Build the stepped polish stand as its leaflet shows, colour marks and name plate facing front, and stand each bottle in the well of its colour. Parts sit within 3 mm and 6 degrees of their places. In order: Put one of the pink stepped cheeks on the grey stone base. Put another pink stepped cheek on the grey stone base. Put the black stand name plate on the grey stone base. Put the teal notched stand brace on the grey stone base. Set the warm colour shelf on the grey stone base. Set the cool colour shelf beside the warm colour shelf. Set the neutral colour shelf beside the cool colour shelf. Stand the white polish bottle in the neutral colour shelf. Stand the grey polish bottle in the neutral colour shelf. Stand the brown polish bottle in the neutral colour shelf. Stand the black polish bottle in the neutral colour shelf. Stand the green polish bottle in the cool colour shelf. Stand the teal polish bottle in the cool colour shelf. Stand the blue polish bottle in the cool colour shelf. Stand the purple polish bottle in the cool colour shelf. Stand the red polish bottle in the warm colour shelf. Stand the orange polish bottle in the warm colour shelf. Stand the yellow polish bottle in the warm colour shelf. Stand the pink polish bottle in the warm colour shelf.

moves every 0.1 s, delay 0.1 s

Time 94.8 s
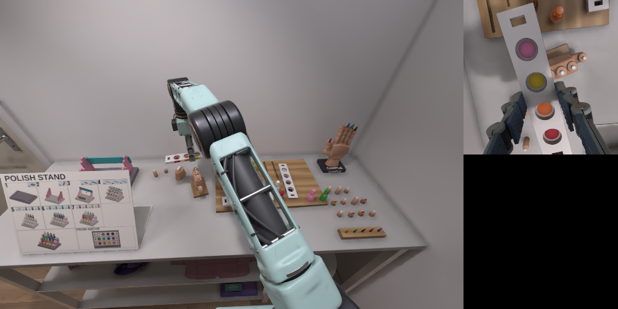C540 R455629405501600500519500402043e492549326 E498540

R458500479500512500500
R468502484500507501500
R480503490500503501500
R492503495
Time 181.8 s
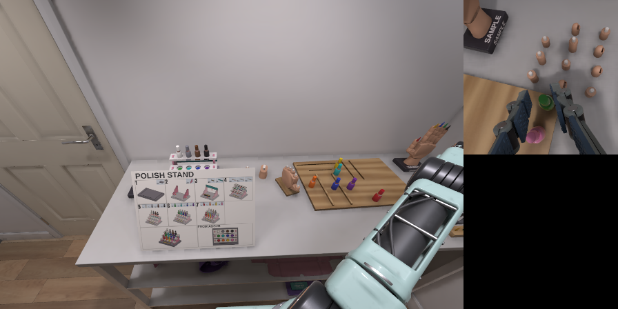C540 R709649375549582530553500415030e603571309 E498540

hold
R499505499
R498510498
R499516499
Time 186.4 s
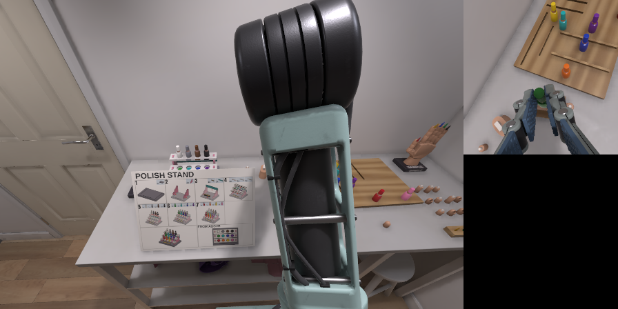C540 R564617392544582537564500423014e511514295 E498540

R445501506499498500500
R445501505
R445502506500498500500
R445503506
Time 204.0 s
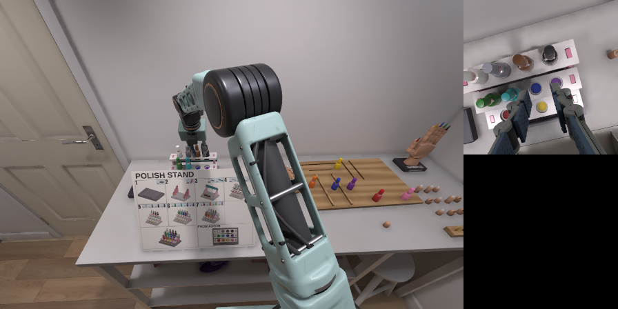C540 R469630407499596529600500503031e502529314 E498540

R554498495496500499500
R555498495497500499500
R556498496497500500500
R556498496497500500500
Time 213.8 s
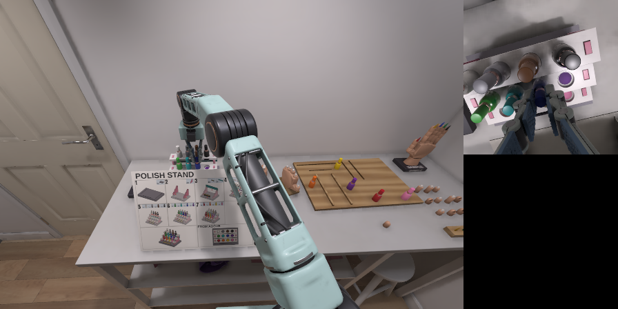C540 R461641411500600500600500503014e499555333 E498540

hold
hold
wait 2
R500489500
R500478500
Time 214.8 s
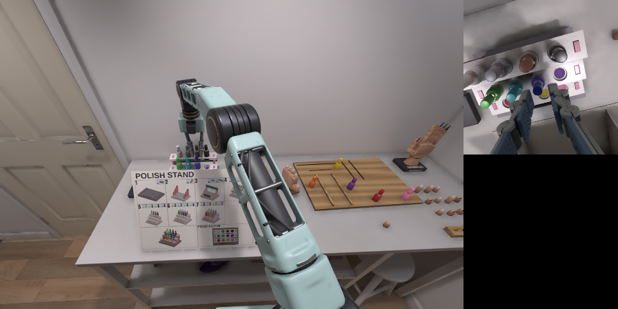C540 R463630410500600500600500503025e500551331 E498540

R551495495501500500500e531469490
R554499495
R555501495
R554501495501500500500
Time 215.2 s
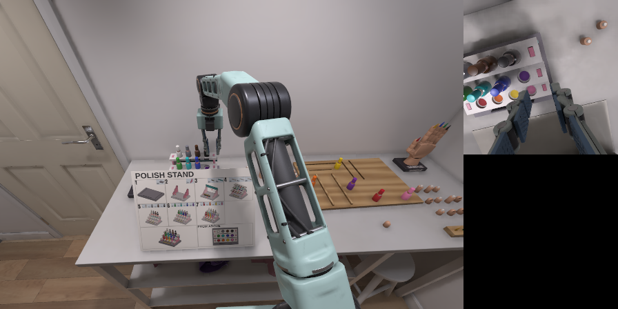C540 R484627408499600502600501503031e513538326 E498540

R555502495
R555501494
R555502495500500499500
R555501495501500499500
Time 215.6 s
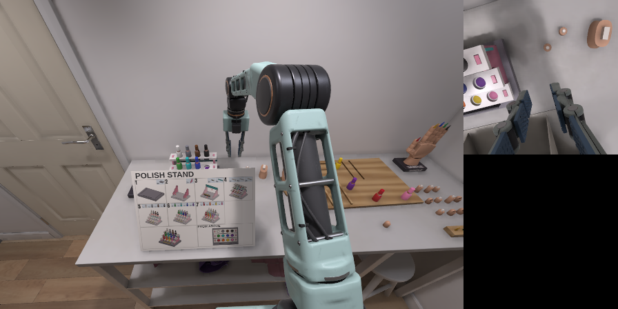C540 R508628406499600503600501503031e524530322 E498540

R555501495
R556502495501500500500
R555502496
R555502495501500499500
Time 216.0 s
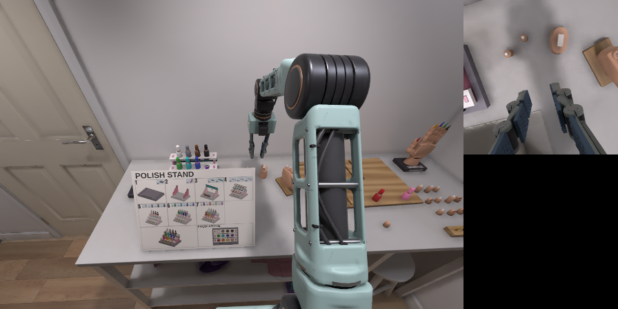C540 R532628403499600504600501503031e534526318 E498540

R554503495
R555503495501500500500
R555503496501500500500
R555504495
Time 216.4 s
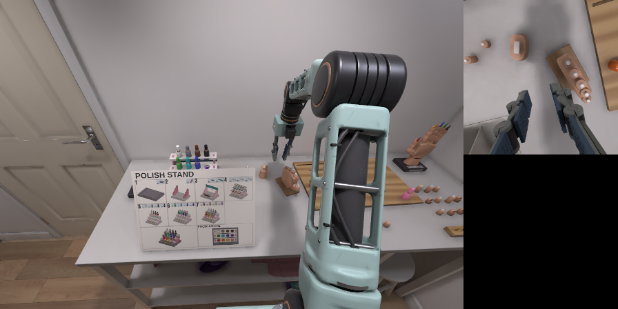C540 R556630400499600506600500503031e544526316 E498540

R554505495501500500500
R555507495
R556507495501500499500
R554509495501500499500
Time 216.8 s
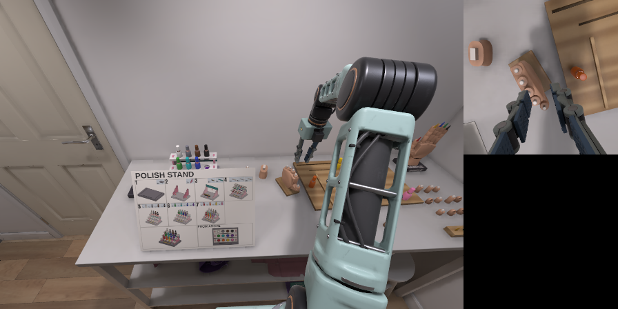C540 R580632398499600507600501503031e554528316 E498540

R554510496502500500500
R553512495
R553514495
R553515496501500499500
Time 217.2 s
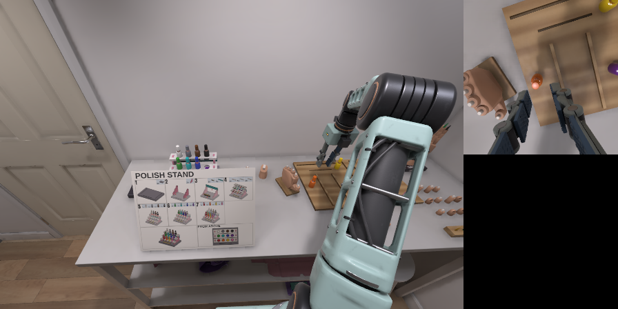C540 R604636395499600508600501503031e566535317 E498540

R554516496502501499500
R552516495
R550516495
R546516496501500500500
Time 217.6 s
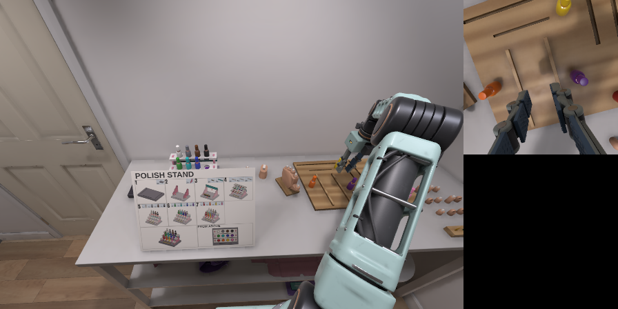C540 R627643393499600509600500503031e578546318 E498540

R533514497
R519511498501500499500
R507506500
hold
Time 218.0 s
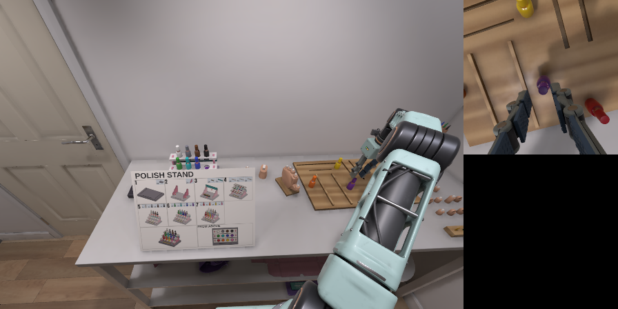C540 R642649391499599510600501503031e587557319 E498540

hold
hold
R500505500
R500511500
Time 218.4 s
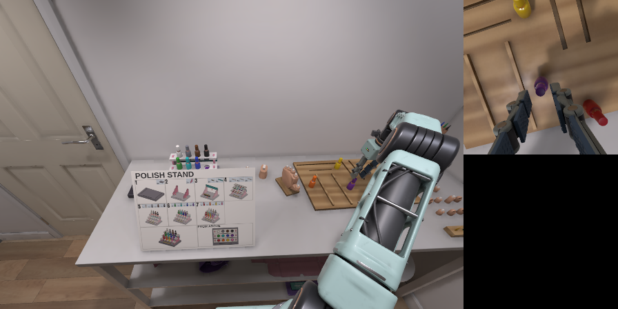C540 R642650391500599510600500503031e587557319 E498540

R500516500
R500517500
R500515500
R500510500500500500479
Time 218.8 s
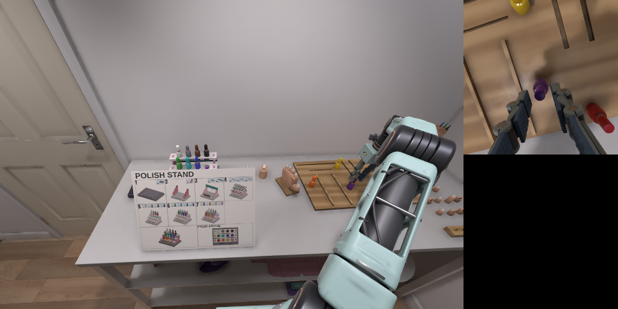C540 R642656391500599510600500503031e588560320 E498540

R500505500
R500502500
R500501500
hold
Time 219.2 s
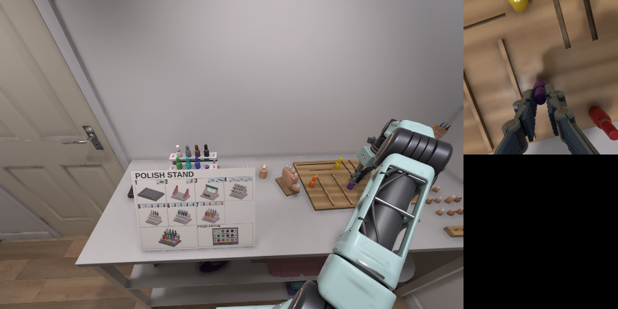C540 R642658391500599510600500503015e588561320 E498540

hold
R500501500500500500494
R499499500
R497492500
R492482501
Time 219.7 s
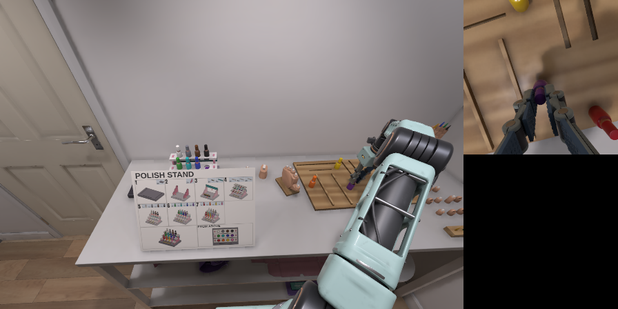C540 R642658391500599510600500503014e588561320 E498540

R480473503
R467469504
R460469504
R457470504
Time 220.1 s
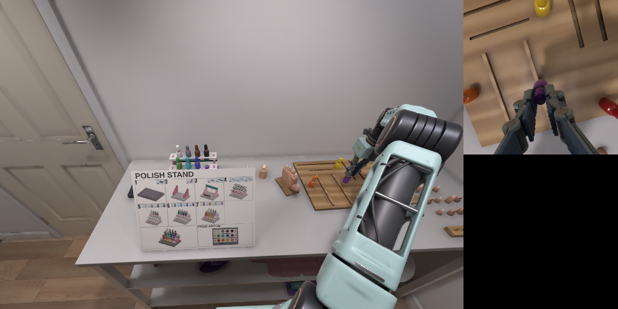C540 R632647392500599511600499503014e582551319 E498540

R455471504
R455472504
R455472504
R455473504
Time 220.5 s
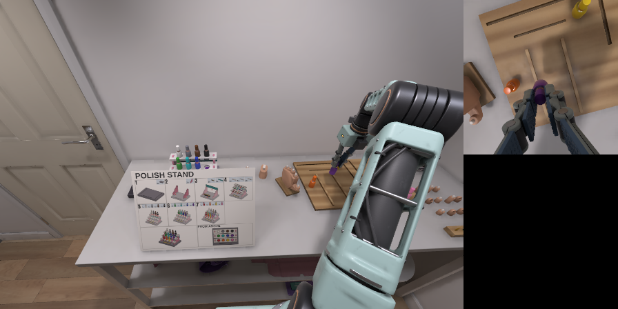C540 R612634394500599511600499503014e571537316 E498540

R454475505
R453478505
R451481504
R450483504
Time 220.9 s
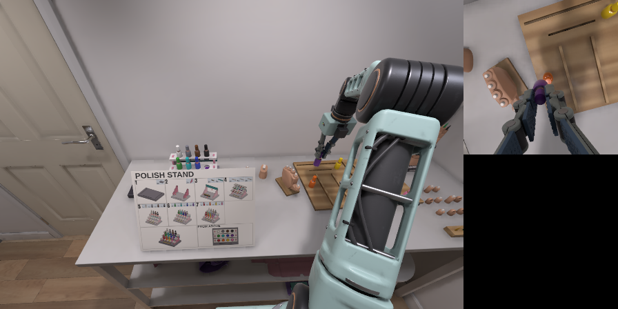C540 R592623397500599511600500503014e560528313 E498540

R449485505
R449488505
R449491505
R447493505
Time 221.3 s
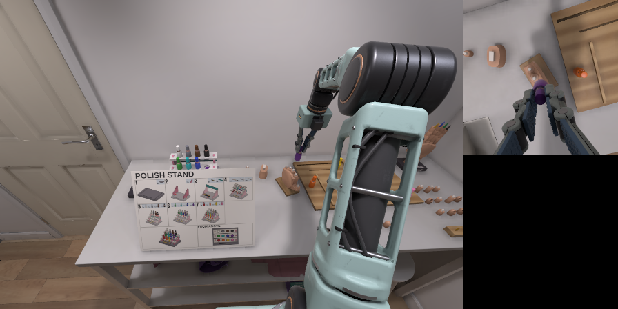C540 R570617399500599511600500503014e549522310 E498540

R447494505
R447496505499499500500
R448498505
R447499506
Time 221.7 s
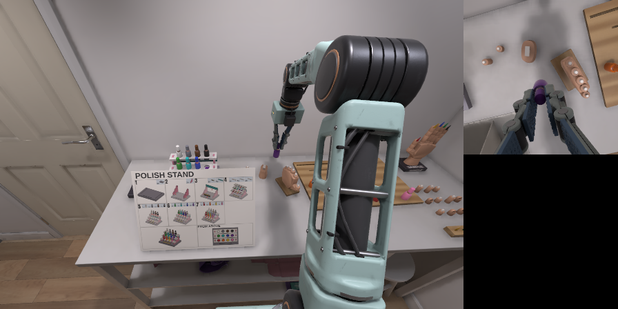C540 R547615402500599510600500503014e540521310 E498540

R447500505
R448502505
R447504505
R448506505
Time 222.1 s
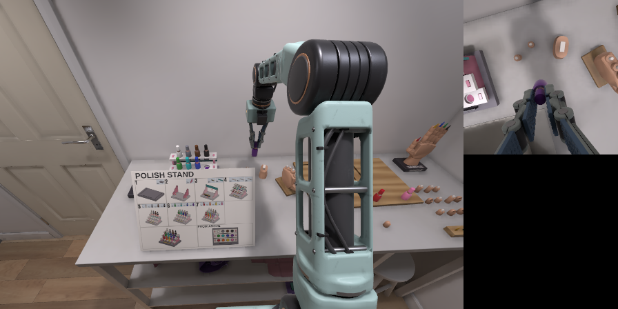C540 R523616404500599510600500504014e532522313 E498540

R449508505
R448511505
R449514505
R450517505
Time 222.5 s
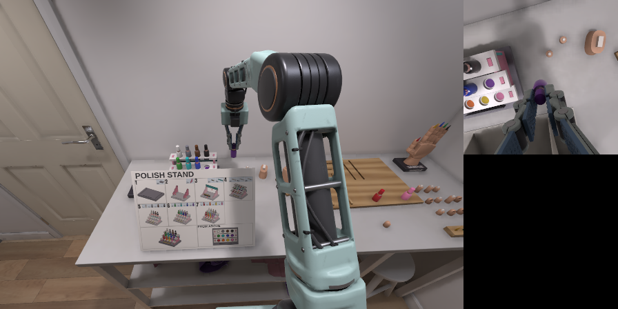C540 R501620407500600510600500504014e522526317 E498540

R452521505
R454523505
R458524504
R466522503
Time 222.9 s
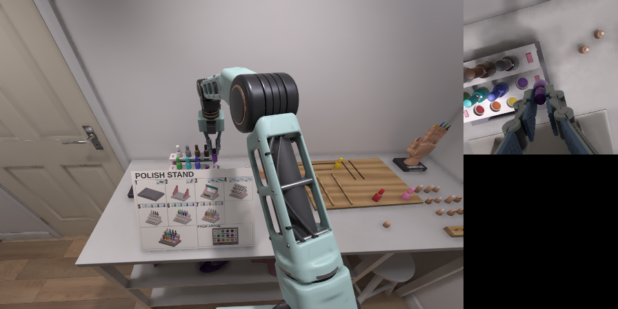C540 R480629409500600510600499504014e512534323 E498540

R479518502501501501500
R490514502
R497507501
R500502500
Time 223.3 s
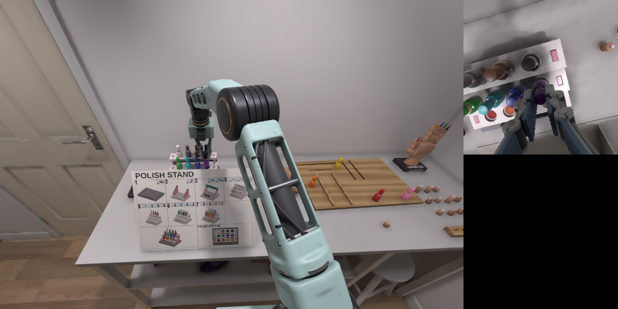C540 R472637410500599511600500503014e506540326 E498540

hold
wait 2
R500500500
R500501500
R501502499500500499500
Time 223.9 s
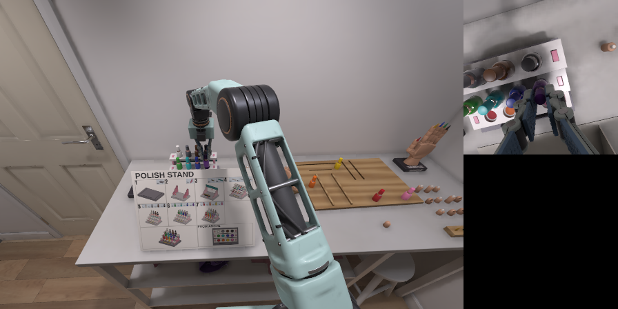C540 R472637410500599511600500503014e506540326 E498540

R501503499
R500503500
R500504500
R500505500
